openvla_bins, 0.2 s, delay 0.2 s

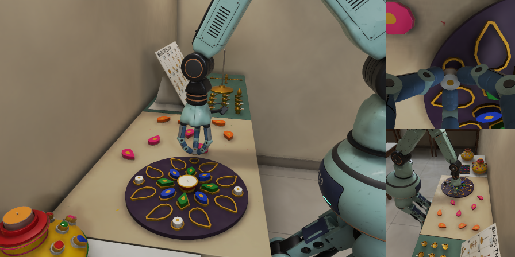R 5 61 793, -3 90 43, -13 42 -90, 16, tips 0 -17 146, 14 8 146, -14 7 146. Base. Camera 1209, 3 -90 -43

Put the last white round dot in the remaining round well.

128 129 128 128 128 128 3 128 128 128 128 128 128 128 128 128 128 128 128
